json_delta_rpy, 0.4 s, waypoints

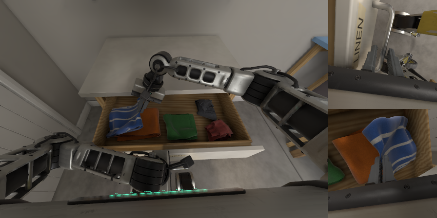R 397 78 794, -18 43 -88, 9 90 42, 4. L 183 -23 706, 17 -24 -95, -98 0 -18, 22. Base. Head -3 54. Camera 113 -4 1187, 58 -3 -81, -5 -100 0

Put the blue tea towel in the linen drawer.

{"right": {"position": {"x": -0.9, "y": -25.1, "z": -23.1}, "rotation": {"roll": 2.5, "pitch": 0.4, "yaw": -0.7}, "grip": 0.06}, "left": {"position": {"x": -0.2, "y": -0.2, "z": 0.2}}, "base": {"forward": 0.1, "left": 0.0, "turn_left": 0.0}, "head": {"pan": -0.1, "tilt": 0.0}}
